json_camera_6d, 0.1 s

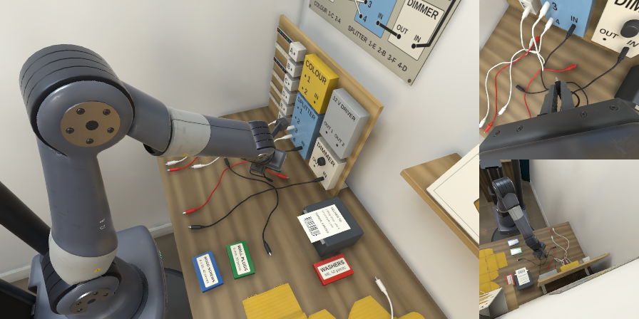R 76 12 781, 19 22 96, 91 32 -26, 10. Base. Camera 719, 2 -65 -76
{"arm": {"position": [0.076, 0.012, 0.781], "rotation": [0.364, -0.921, 0.141, 0.911, 0.321, -0.259], "gripper": 0.010}, "base": [0.000, 0.000, 0.000]}

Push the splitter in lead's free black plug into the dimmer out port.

{"arm": {"position": [0.101, 0.017, 0.786], "rotation": [0.574, -0.818, 0.031, 0.748, 0.509, -0.427], "gripper": 0.000}, "base": [0.000, 0.000, 0.000]}
